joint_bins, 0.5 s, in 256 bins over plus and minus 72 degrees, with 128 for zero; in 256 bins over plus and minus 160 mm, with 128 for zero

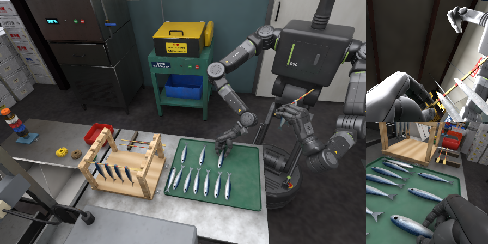R joints 67 28 -98 90 27 -88 153, 543 -173 19, 40 15 -90, 34 -94 0, 8, tips 15 29 124, 16 60 126, 6 44 73, -10 40 65, -21 39 58. L joints 51 10 -25 56 -34 98 98, 455 23 330, -40 -90 -17, 20 9 -97, 0, tips 15 -39 124, 21 -54 125, 4 -51 125, -13 -49 121, -28 -49 109. Torso joints 380. Base. Camera 1167 105 876, -57 -46 -68, -58 81 -7

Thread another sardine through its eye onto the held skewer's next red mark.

131 134 132 138 134 127 124 0 127 124 129 127 133 130 128 128 125 128 128 125 129 129 127 128 128 128 129 128 128 128 0 128 128 128 128 127 129 128 128 128 129 129 128 128 128 128 128 128 128 128
